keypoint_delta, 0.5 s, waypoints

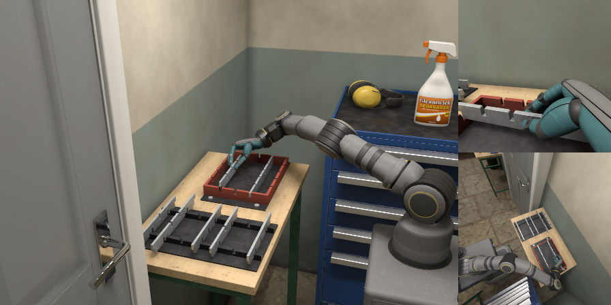R 2 687 1348, -37 64 -67, -90 -7 42, 0, tips 12 33 104, 20 45 105, 5 45 105. Base. Camera 731, -1 43 90, 100 2 0

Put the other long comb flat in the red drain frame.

R501511500t507537476i495479489m498481488 B500500500
